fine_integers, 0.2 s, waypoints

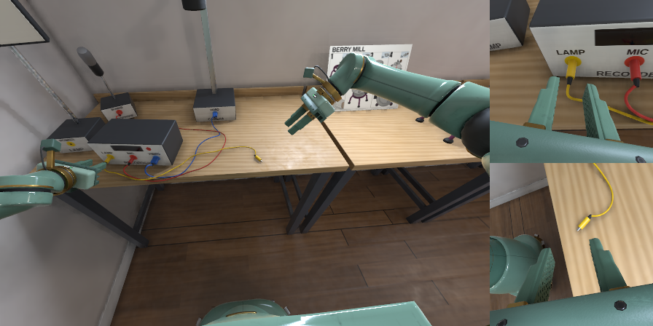R 588 -196 160, -4 66 -75, 99 -6 -11, 40. L 550 439 81, 84 10 -53, -11 -93 -34, 28. Base. Head -5 48. Camera 157 -7 479, 67 -6 -74, -9 -100 0
58771,-19580,16003,-18675,-16844,-5880,4047,55000,43938,8078,-25190,3870,-13573,2792,0,0,0,-906,8385

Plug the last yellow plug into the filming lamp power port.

58830,-18787,14844,-20169,-15574,-6945,4047,51625,43846,8922,-25118,3919,-13531,2792,-7,4,0,-902,8385
